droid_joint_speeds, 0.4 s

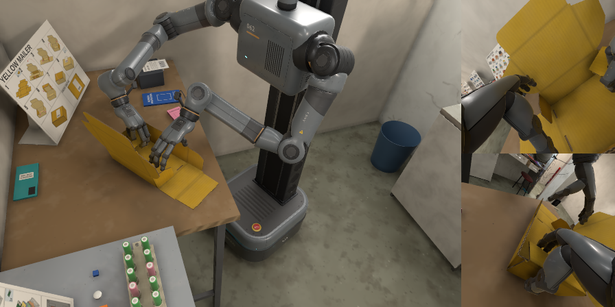R joints 27 60 -36 101 97 -67 -70, 520 -224 840, 10 1 -99, -9 100 0, 64, tips 17 7 123, 27 87 124, 6 87 124, -13 40 67. L joints 23 10 -56 107 -21 -96 70, 505 -22 908, 17 4 -99, -96 -21 -17, 96, tips 16 26 116, 31 -119 115, 6 -120 116, -19 -120 113. Torso joints 672. Base. Camera 909 672 1743, -49 -49 -72, -75 66 5

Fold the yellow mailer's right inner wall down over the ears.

[0.00, 0.00, 0.00, 0.00, 0.00, 0.00, 0.00, 0.33, 0.000, 0.000, 0.000, 0.000, 0.000, 0.000, 0.000, 0.000, 0.000, 0.000, 0.000, -0.003, -0.06, -0.13, -0.11, -0.13, -0.17, -0.12, 0.22, 0.00, 0.000, 0.014, -0.013, 0.001, -0.013, -0.011, 0.000, -0.014, -0.011, -0.002, -0.013, -0.011, 0.000, 0.000, 0.000, 0.000]
